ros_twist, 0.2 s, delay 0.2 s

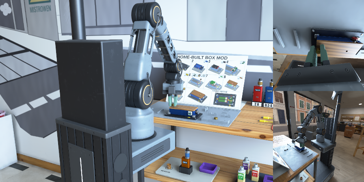R 409 58 910, 0 1 -100, 42 -91 0, 14. Base. Camera -756 -711 1281, 74 64 -21, 65 -76 -3

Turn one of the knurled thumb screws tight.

twist: {linear: {x: 0.000, y: 0.000, z: 0.000}, angular: {x: 0.00, y: 0.00, z: 1.59}}
gripper: {position: 0.029}
cmd_vel: {linear: {x: 0.000, y: 0.000}, angular: {z: 0.00}}
